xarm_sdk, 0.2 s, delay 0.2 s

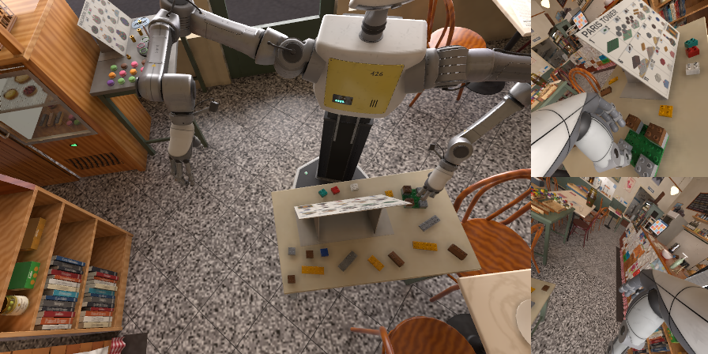R 503 -439 556, 0 0 -100, 100 0 0, 104, tips 9 -10 133, 25 112 135, 6 113 135, -11 113 131. L 198 372 93, 0 0 -100, -94 34 0, 40, tips 14 -22 134, 26 -78 135, 7 -78 135, -11 -43 71. Base. Camera 834 -46 1268, -42 -21 -88, -26 96 -11
right.set_servo_cartesian([503.2, -438.8, 556.4, 179.9, -0.1, 90.1])
right.set_gripper_position(850)
right.move_thumb(8.8, -10.0, 133.1)
right.move_index(24.9, 112.3, 134.9)
right.move_middle(6.5, 112.7, 135.3)
right.move_ring(-11.4, 113.1, 131.3)
left.set_servo_cartesian([198.3, 371.6, 93.1, 179.8, -0.2, -109.7])
left.set_gripper_position(326)
left.move_thumb(14.0, -22.4, 133.9)
left.move_index(26.0, -78.3, 135.4)
left.move_middle(6.7, -78.4, 135.4)
left.move_ring(-10.7, -43.4, 71.1)
base.move(0.0, 0.0, 0.0)

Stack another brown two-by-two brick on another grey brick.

right.set_servo_cartesian([502.4, -439.0, 556.5, 179.9, -0.1, 90.1])
left.set_servo_cartesian([184.5, 382.0, 92.8, 180.1, 0.0, -92.0])
left.set_gripper_position(324)
left.move_thumb(13.7, -22.8, 133.9)
left.move_index(26.0, -77.7, 135.3)
left.move_middle(6.9, -78.5, 135.3)
left.move_ring(-10.8, -43.7, 70.3)
base.move(0.1, 0.0, 0.0)
